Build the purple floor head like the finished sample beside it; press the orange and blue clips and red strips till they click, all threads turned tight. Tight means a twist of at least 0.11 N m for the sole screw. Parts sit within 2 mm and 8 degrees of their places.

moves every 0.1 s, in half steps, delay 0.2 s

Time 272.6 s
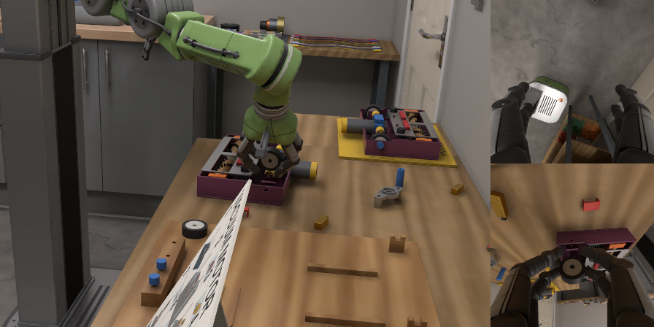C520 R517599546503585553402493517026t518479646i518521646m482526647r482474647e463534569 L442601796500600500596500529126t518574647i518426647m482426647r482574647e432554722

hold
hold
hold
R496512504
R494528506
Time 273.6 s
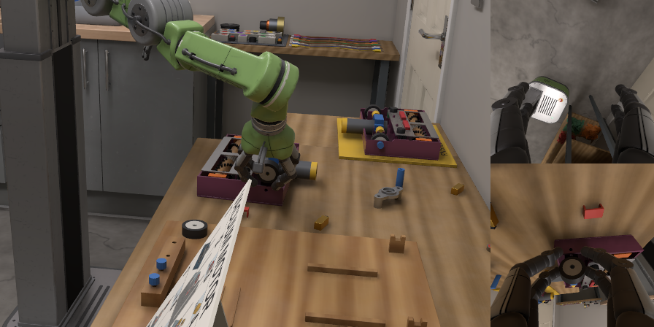C520 R516607547503585553402493517026t518479646i518521646m482526647r482474647e463538569 L442601796500600500596500529126t518574647i518426647m482426647r482574647e432554722

R498498500
R498498498
hold
R498498498
hold
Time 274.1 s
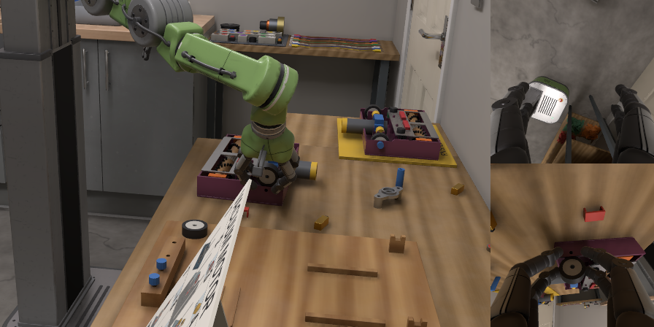C520 R516607546503585553402493517026t518479646i518521646m482526647r482474647e463538569 L442601796500600500596500529126t518574647i518426647m482426647r482574647e432554722

R498500502498500500500
R498500502494500500500
R498500504488500503500
R498500506482500503500
R498500508480498503500
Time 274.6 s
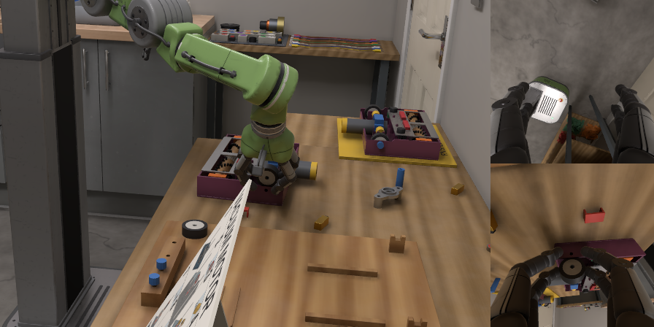C520 R516608546503587549402493518026t518479646i518521646m482526647r482474647e462539571 L442601796500600500596500529126t518574647i518426647m482426647r482574647e432554722

R498502508482500505500
R500508506488500503500
R500512502
R498514500
R498514500
